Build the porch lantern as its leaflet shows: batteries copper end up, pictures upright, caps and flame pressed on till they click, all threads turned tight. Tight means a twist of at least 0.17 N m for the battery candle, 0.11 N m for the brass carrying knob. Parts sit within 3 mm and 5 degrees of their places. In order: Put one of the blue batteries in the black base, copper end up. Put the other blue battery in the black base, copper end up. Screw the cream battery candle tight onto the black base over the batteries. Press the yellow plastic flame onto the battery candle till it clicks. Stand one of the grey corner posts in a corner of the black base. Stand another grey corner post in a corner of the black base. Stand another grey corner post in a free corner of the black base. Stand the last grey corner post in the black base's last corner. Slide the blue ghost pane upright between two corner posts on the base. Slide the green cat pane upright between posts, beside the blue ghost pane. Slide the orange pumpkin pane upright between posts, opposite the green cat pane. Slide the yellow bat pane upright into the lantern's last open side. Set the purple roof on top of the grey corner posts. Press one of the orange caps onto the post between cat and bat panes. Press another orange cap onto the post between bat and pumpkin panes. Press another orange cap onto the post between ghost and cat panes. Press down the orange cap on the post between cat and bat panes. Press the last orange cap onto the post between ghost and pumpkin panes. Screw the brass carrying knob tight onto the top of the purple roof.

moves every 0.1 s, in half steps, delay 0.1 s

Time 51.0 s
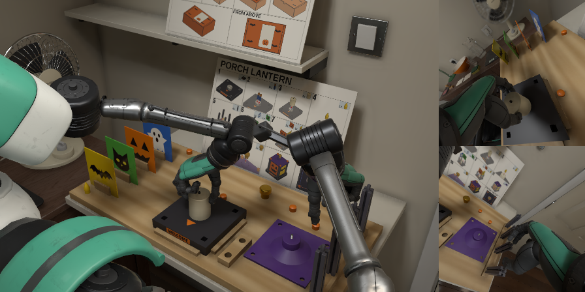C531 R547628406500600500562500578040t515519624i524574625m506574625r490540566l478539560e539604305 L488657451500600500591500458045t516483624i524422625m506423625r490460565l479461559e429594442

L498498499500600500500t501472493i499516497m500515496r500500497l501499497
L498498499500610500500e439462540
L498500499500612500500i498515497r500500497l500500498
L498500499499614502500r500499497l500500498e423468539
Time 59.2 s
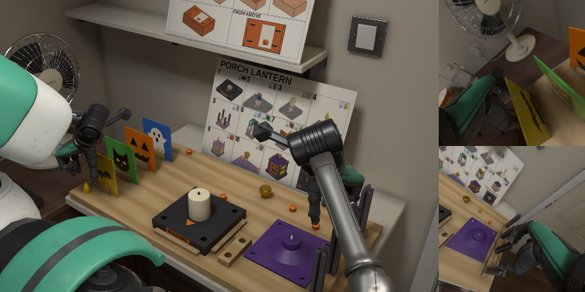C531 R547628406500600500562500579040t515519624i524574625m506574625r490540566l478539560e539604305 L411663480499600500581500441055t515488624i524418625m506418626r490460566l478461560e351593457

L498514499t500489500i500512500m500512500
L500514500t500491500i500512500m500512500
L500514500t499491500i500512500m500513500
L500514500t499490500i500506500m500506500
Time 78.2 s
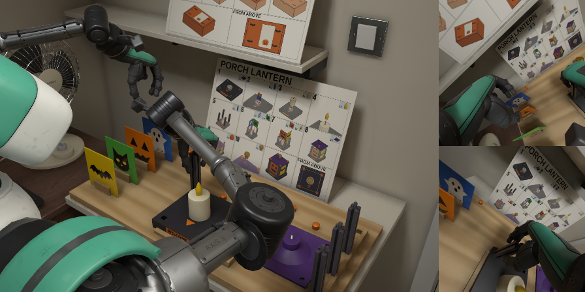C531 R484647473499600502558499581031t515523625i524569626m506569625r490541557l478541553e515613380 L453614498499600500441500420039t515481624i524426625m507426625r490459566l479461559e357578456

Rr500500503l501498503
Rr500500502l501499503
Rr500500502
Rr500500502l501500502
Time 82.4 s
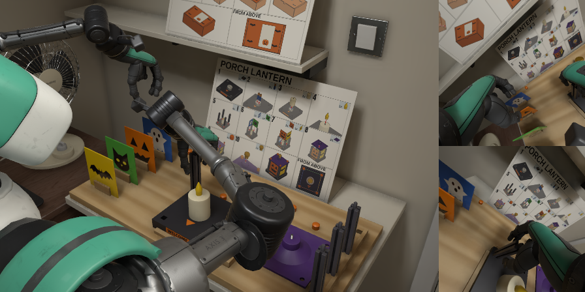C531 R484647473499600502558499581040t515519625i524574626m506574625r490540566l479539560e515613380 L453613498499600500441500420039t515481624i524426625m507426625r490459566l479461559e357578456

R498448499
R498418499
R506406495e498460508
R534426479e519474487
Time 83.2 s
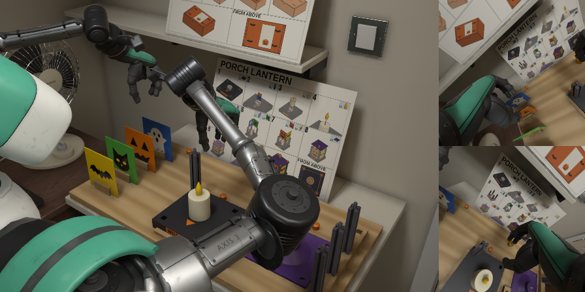C531 R498626464500600502558498581040t515519625i524574626m506574625r490540566l479539560e522605374 L453614498499600500441500420039t515481624i524426625m507426625r490459566l479461559e357578456

R595504444
R595504444
R595502444e536512425
R595502444
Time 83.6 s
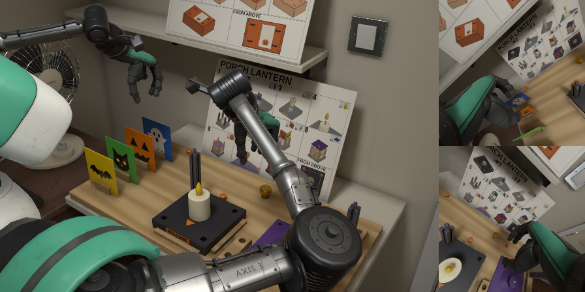C531 R518627452500600502558498581040t515519625i524574626m506574625r490540566l479539560e533607358 L453613498499600500441500420039t515481624i524426625m507426625r490459566l479461559e357578456

R595504444
R597504445501500498500
R597502445
R595502444
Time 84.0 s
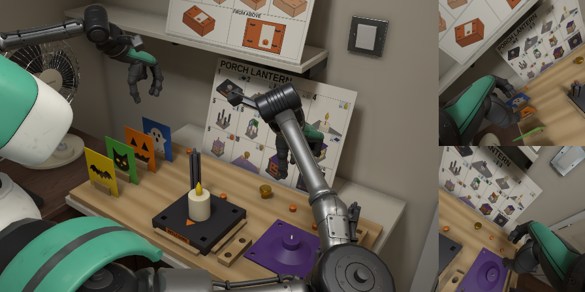C531 R539628441501600502558498581040t515519625i524574626m506574625r490540566l479539560e539608342 L453613498499600500441500420039t515481624i524426625m507426625r490459566l479461559e357578456

R595504444
R595504444
R590506447
R570512459
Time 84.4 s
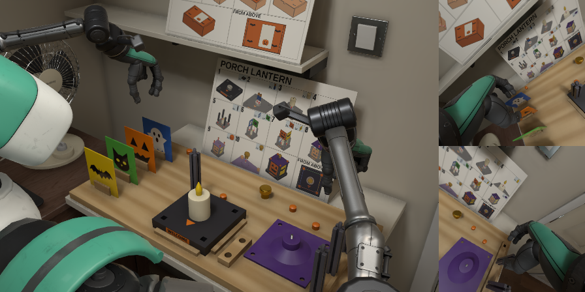C531 R559629429501600502558498581040t515519625i524574626m506574625r490540566l479539560e541608328 L453613498499600500441500420039t515481624i524426625m507426625r490459566l479461559e357578456

R543520476
R518516489
hold
hold
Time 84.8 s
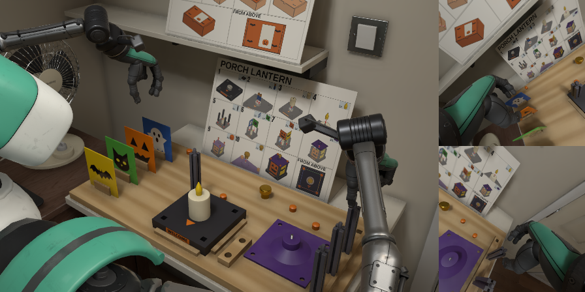C531 R568632424501600502558498581040t515519625i524574626m506574625r490540566l479539560e541608323 L453613498499600500441500420039t515481624i524426625m507426625r490459566l479461559e357578456

hold
R500518500t500504500i500496500m500497500
R499538502t500506500i500493500m500495500
R500558500m500495500
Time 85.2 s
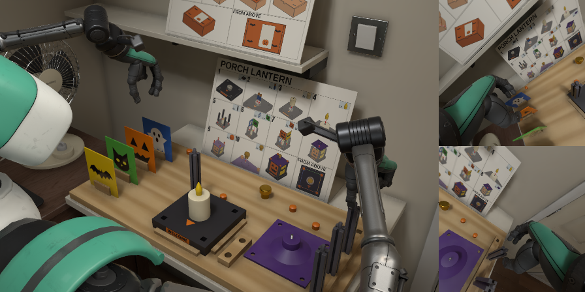C531 R567633424501600502558498581039t515520625i524573626m506574625r490540566l479539560e541609322 L453613498499600500441500420039t515481624i524426625m507426625r490459566l479461559e357578456

R500564500501500498500t500505500i500493500m500495500
R498560499t500505500i500493500m500495500
R498546499t500505500i500493500m500495500
R500524500t500505500i500493499m500495500
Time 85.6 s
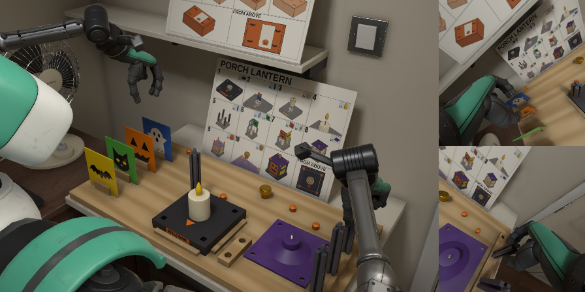C531 R567647425501600502558497581022t515527625i524563626m506566625r490540566l479539560e541612320 L453613498499600500441500420039t515481624i524426625m507426625r490459566l479461559e357578456

Rt500505500i500493499m500495500
Rt500500499i500498500m500495500
Rm500495500
Rt501507498i499497499m500499499
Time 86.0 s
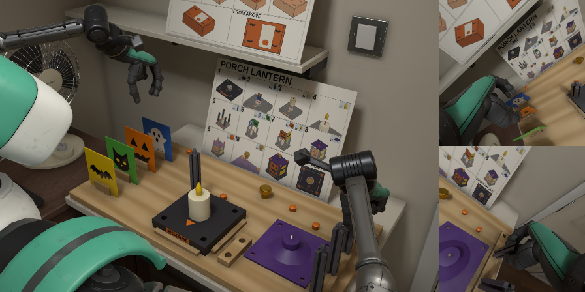C531 R567649425501600502558497581017t514528625i524559626m506561626r490540566l479539560e540613320 L453613498499600500441500420039t515481624i524426625m507426625r490459566l479461559e357578456

R500496500t501513497i499495498m500499498r500501498l500500498
R501478498t502517496i499493497m500498498r500500497
R493460502t502514497i498492497m500496498r500500497l501500497
R468458515i498491497m500495498r500500497
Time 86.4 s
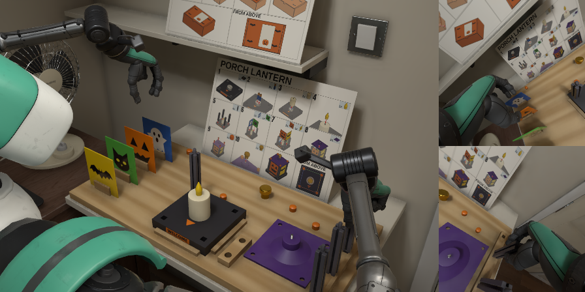C531 R568646425501600503558497581015t514531624i524560626m506562625r490540564l479539558e540612320 L453614498499600500441500420039t515481624i524426625m507426625r490459566l479461559e357578456

R438470531r500500497l501501498
R418482541r500500497l500500498
R410490547
R407494548r500501497l500500498
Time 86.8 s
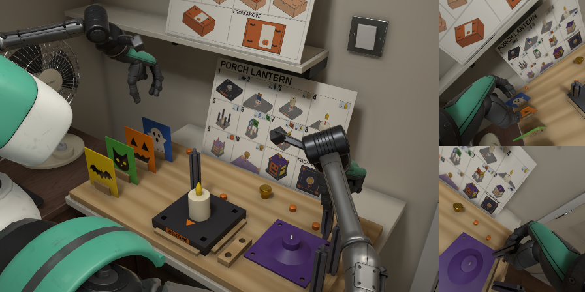C531 R554641431502600503558497581015t514530624i524560626m506561625r490540560l479540555e541612325 L453613498499600500441500420039t515481624i524426625m507426625r490459566l479461559e357578456

R408494546
R408494544r500501497l500501498
R408494546
R408494546
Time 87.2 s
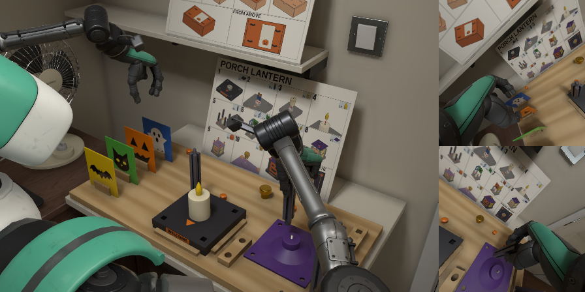C531 R537640440502600502558497581015t514530624i524560626m506561625r490541558l479540553e539613337 L453613498499600500441500420039t515481624i524426625m507426625r490459566l479461559e357578456

R408496546r499501499l500501499
R408494546
R411498543
R435508532500502500500
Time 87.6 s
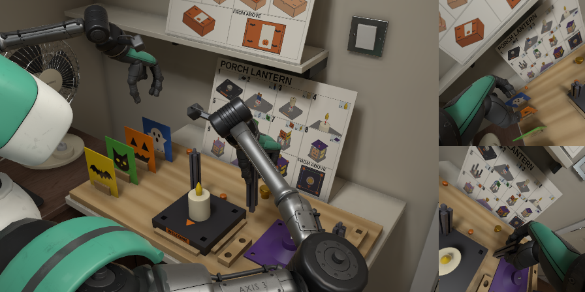C531 R515639451501600502558497581015t514530624i524560626m506561625r490542556l478542552e535614352 L453613498499600500441500420039t515481624i524426625m507426625r490459566l479461559e357578456

R463516518
R486514506
R496506501
hold
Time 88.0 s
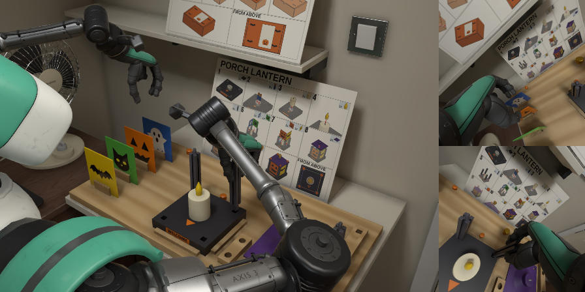C531 R508641454501600502559497581015t514530625i524560626m506561625r490542556l478542552e531615360 L453614498499600500441500420039t515481624i524426625m507426625r490459566l479461559e357578456

hold
R502500501499502502500
R501500503499504504500
R501502503499506504500
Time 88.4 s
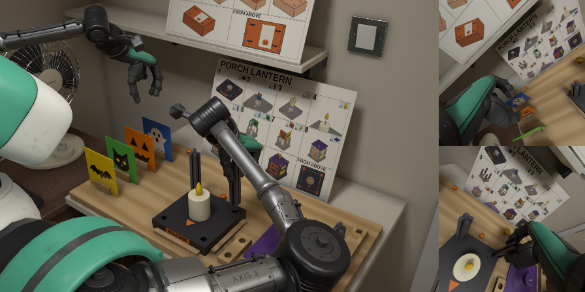C531 R508641455500600502560498580015t514530625i524560626m506561625r490542556l478542552e531615360 L453613498499600500441500420039t515481624i524426625m507426625r490459566l479461559e357578456

R501502503499506504500
R502502501
R500502500
R501506498
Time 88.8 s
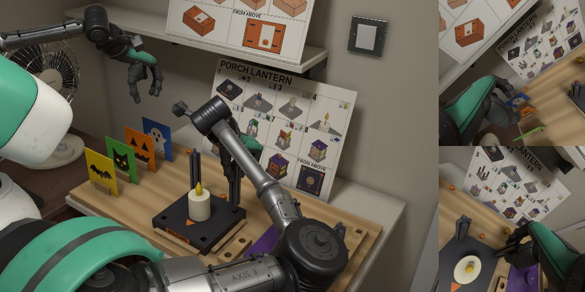C531 R508642455498600501562500578015t514530625i524560626m506561625r490542556l478542552e531615361 L453613498499600500441500420039t515481624i524426625m507426625r490459566l479461559e357578456

R501508498
R500510500
R500512500
R500514500
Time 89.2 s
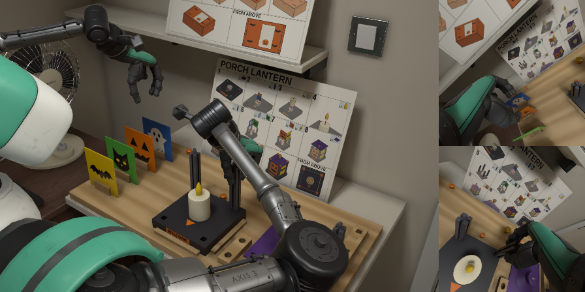C531 R508644455498600501562500578015t514530625i524560626m506561625r490542556l478542552e531615360 L453613498499600500441500420039t515481624i524426625m507426625r490459566l479461559e357578456

R500514500
R500510500
R500506500
hold
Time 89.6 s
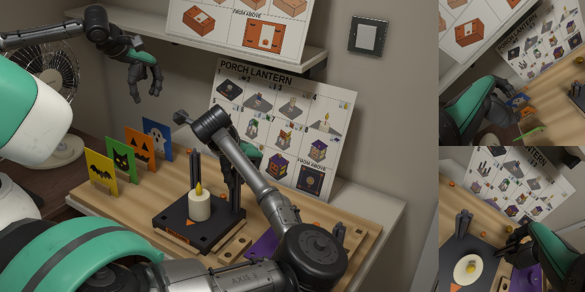C531 R508647455498600501562500578015t514530625i524560626m506561625r490542556l478542552e531617360 L453613498499600500441500420039t515481624i524426625m507426625r490459566l479461559e357578456

hold
R501500498
hold
Rt502510498i499493498m500497499r500501500
Rt501503499i500498499m500499499
Rt500499500i500501500m500501500r500499500
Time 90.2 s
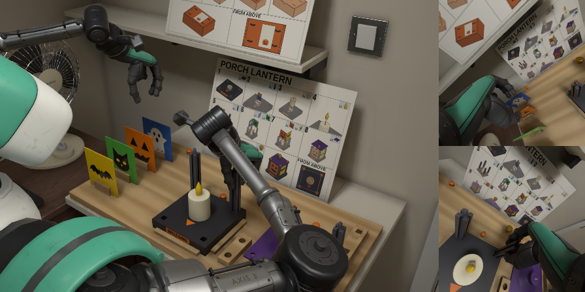C531 R508647455498600501562500578016t514530625i524560626m506561625r490542556l478542552e531617360 L453613498499600500441500420039t515481624i524426625m507426625r490459566l479461559e357578456

Rt500499500i500501500m500501500r500499500
Rt500498500i500502500m500502500
R500498500t500498500i500502500m500503500
R498494499t500495500i499507500m500506500r500500501l500499501
R498474499t500491500i499512500m500511501r500499502l500498504
R500448500m500508500r500499506l500499503
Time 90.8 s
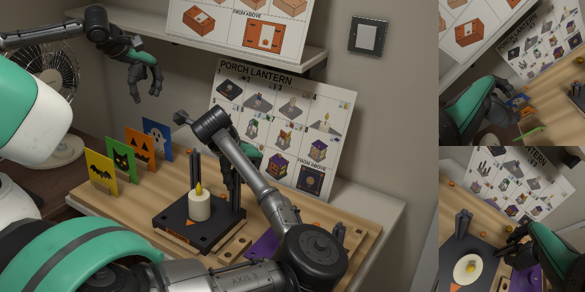C531 R508646455498600501562500578027t514525625i524566626m506567625r490541557l478541552e531617360 L453613498499600500441500420039t515481624i524426625m507426625r490459566l479461559e357578456

R500420500t501496500m500505500l501498503
R502406494l501498503e498464514
R518424468r500500502l501499503
R539458437r500500502
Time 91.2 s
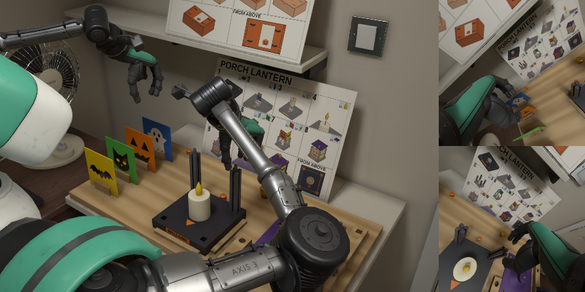C531 R508632455498600502562500578040t515519625i523574626m507574625r490540562l478539556e531611362 L453613498499600500441500420039t515481624i524426625m507426625r490459566l479461559e357578456

R554484414500498500500r500500502
R557498407r500500502l500500501
R557504405498498499500r500500502l500500501
R557506407499498497500l500500501
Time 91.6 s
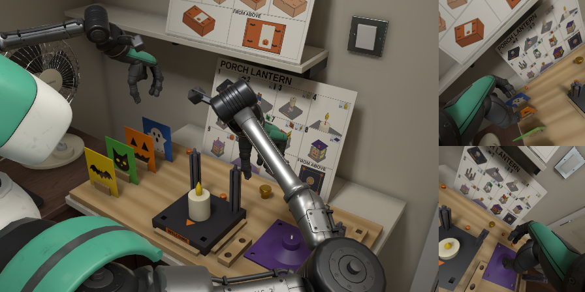C531 R520627436499600502561499579040t515519625i523575626m507574625r490540565l479538558e538609346 L453613497499600500441500420039t515481624i524426625m507426625r490459566l479461559e357578456

R557506407501496498500
R557504405
R557504405500498500500
R557504405500498500500
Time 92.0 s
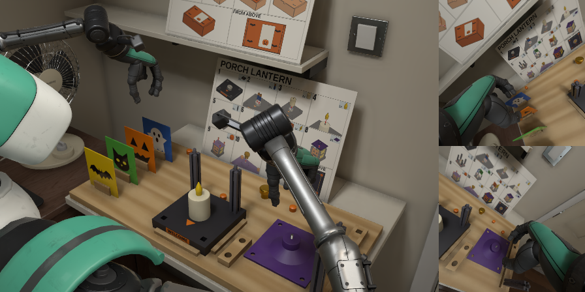C531 R532628416500600503560498580040t515519625i523575626m507574625r490540566l478539559e541608321 L453613498499600500441500420039t515481624i524426625m507426625r490459566l479461559e357578456

R557504405498498499500
R554504410498498499500
R540512433500498500500
R525522460
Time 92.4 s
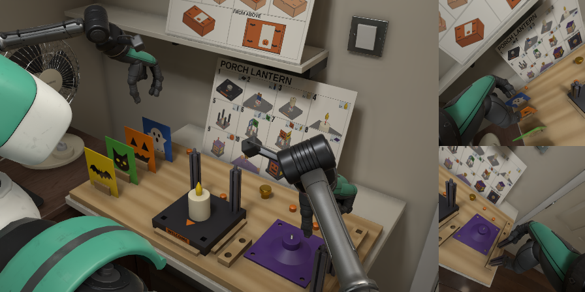C531 R542629399501600502559498581040t515519625i523575626m507574625r490540566l478539559e535601295 L453613497499600500441500420039t515481624i524426625m507426625r490459566l479461559e357578456

R512518483
hold
hold
hold
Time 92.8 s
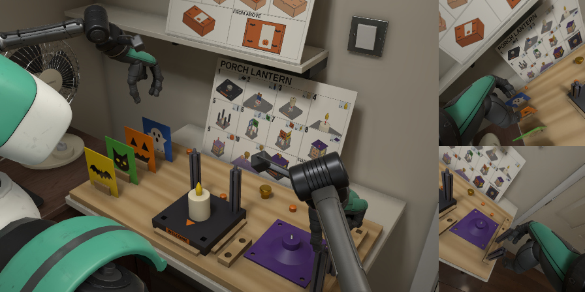C531 R545632394501600502558498581040t515519625i523575626m507574625r490540566l478539559e532598288 L453614498499600500441500419039t515481624i524426625m507426625r490459566l479461559e357578456

R501516498t500504500i500495500m500497500
R503538499t500506500i500493500m500495500
R502558501t500506500i500493500m500495500
R500568500t500505500i500493500m500495500
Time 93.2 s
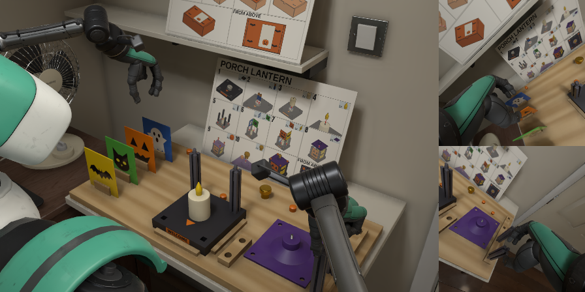C531 R546637394501600502558498581031t515524625i523569626m507571625r490540566l478539559e532598288 L453613497499600500441500420039t515481624i524426625m507426625r490459566l479461559e357578456

R500562500t500505500i500493500m500495500
R500546500t500505500i500493499m500495500
R500524500501500498500t500505500i500493499m500495500
R498508499t500505500i500493500m500495500
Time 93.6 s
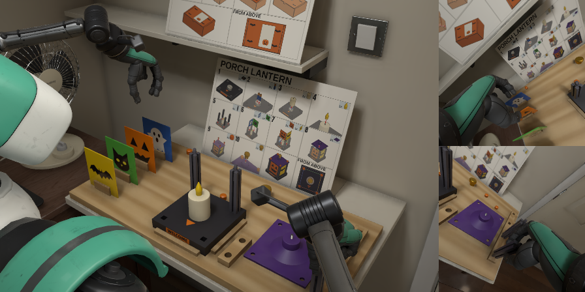C531 R546649394501600502558498581018t515529625i524561626m506565625r490540566l478539559e531599287 L453613498499600500441500420039t515481624i524426625m507426625r490459566l479461559e357578456

Rt500501500i500499500m500495500
Rt500504499i500498499m500499500
R500502500t501509497i499496498m500499499r500500499l501501500
R500498500t501514496i499493498m500497498r500500497l501501498
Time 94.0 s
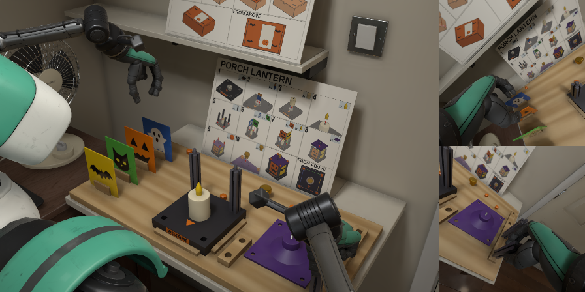C531 R546649394501600502558497581017t515529625i524560626m507562626r490540566l478539559e531599287 L453613497499600500441500420039t515481624i524426625m507426625r490459566l479461559e357578456

R500478500t501514496i498492498m499495498
R492456504i498491497r500500497l501500497
R462456526r500500497
R431472547m500495498l500500498
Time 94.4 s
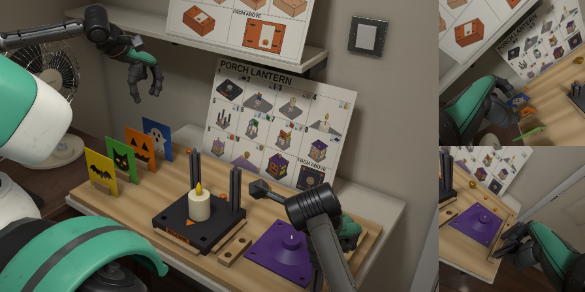C531 R544644395502600502558497581015t514531625i524560626m506562625r490540563l479539556e531598288 L453613497499600500441500420039t515481624i524426625m507426625r490459566l479461559e357578456

R414486559t502513496r500500497l500500498
R411492562
R409496562r500501497l500501498e526548605
R409496562e519540613
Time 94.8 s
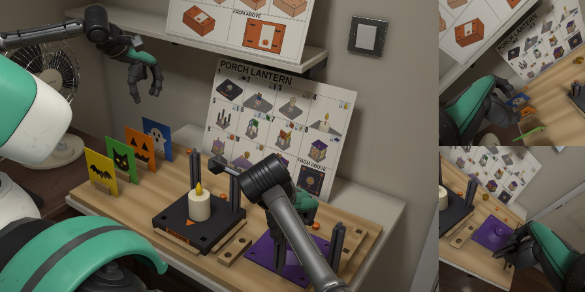C531 R527641407501600502558497581015t514531624i524560626m506562625r490540560l479539554e538607303 L453614498499600500441500419039t515481624i524426625m507426625r490459566l479461559e357578456

R409494562
R409496562t503513497r500501498l500501498
R409496562
R409496562
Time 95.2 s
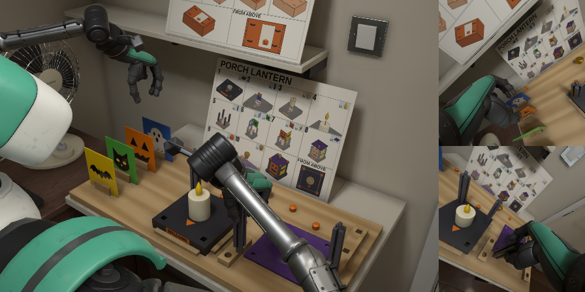C531 R508640420501600502558497581015t515530625i524560626m506562625r490541557l478541552e540615327 L453613498499600500441500420039t515481624i524426625m507426625r490459566l479461559e357578456

R409496562r499501499l500501499
R407496561e470478610
R408496559e468454603
R410494560e459446596
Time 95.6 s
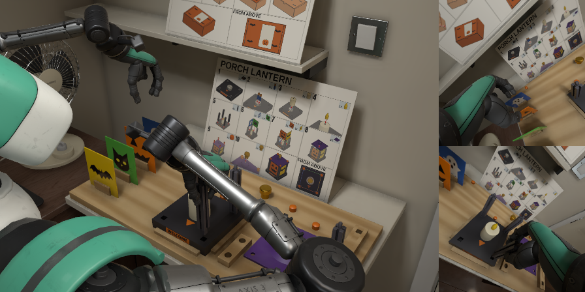C531 R488639433501600502558497581015t515530625i524560626m506561625r490542556l478542551e534616353 L453613498499600500441500420039t515481624i524426625m507426625r490459566l479461559e357578456

R410494560e448456593
R414496559e444460583
R434510542e457470558
R460516527e471484533
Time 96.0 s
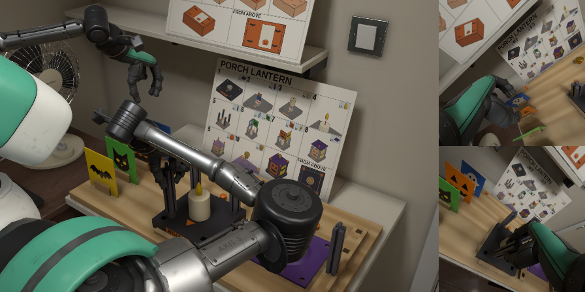C531 R470639445501600502558498581015t515530625i524560626m506561625r490542556l478542551e524606372 L453614498499600500441500419039t515481624i524426625m507426625r490459566l479461559e357578456

R484512512
hold
hold
R501500498500502500500
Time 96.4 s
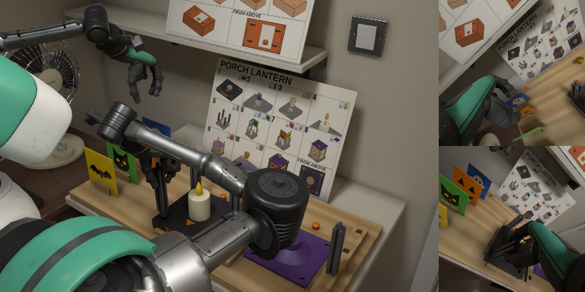C531 R466641448501600502558498581015t515530625i524560626m506561625r490542556l478542551e520604377 L453613497499600500441500420039t515481624i524426625m507426625r490459566l479461559e357578456

R500500500
hold
hold
R501498498499502502500
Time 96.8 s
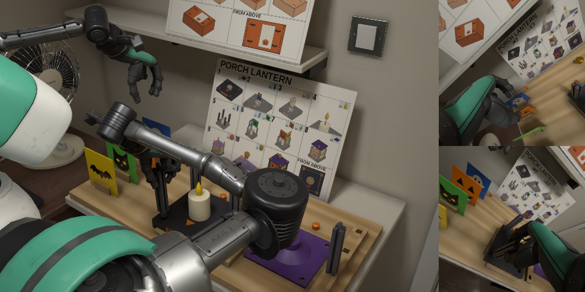C531 R466642448501600502559498581015t515530625i524560626m506561625r490542556l478542551e520604377 L453614498499600500441500420039t515481624i524426625m507426625r490459566l479461559e357578456

R502500501499504502500
R502500501499506502500
R500502500500506500500
R500502500500504500500
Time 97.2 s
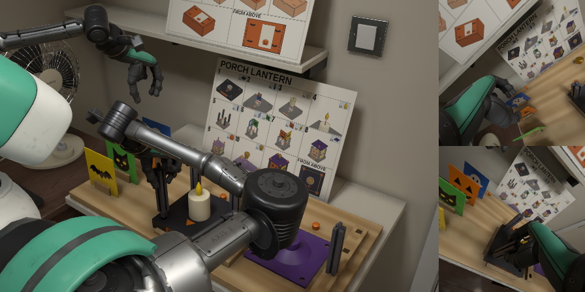C531 R467642448500600502562499579015t515530625i524560626m506561625r490542556l478542551e520604377 L453613498499600500441500420039t515481624i524426625m507426625r490459566l479461559e357578456

R500504500
R500504500
R500506500
R500510500
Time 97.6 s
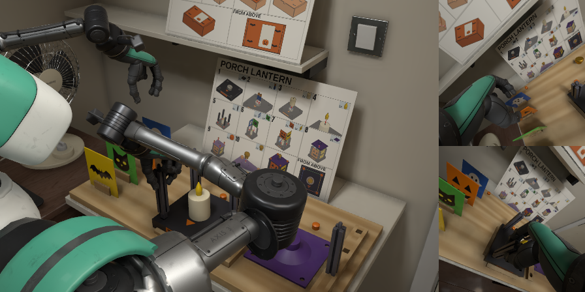C531 R467643448500600502562499578015t515530625i524560626m506561625r490542556l478542551e519605377 L453613498499600500441500420039t515481624i524426625m507426625r490459566l479461559e357578456

R499514497
R499514497
R500512500
R500510500
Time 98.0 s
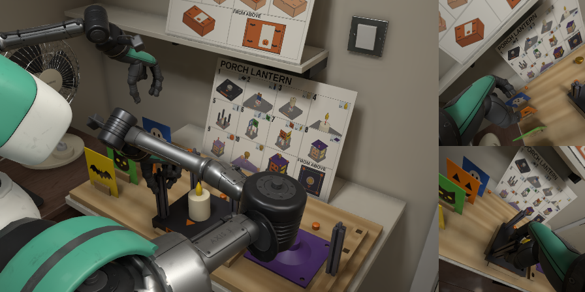C531 R466646448500600502562499578015t515530625i524560626m506561625r490542556l478542551e520606377 L453613498499600500441500420039t515481624i524426625m507426625r490459566l479461559e357578456

R500508500
hold
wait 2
Rt501507498i499496498m500498499
Rt499500500i500499500m500499500
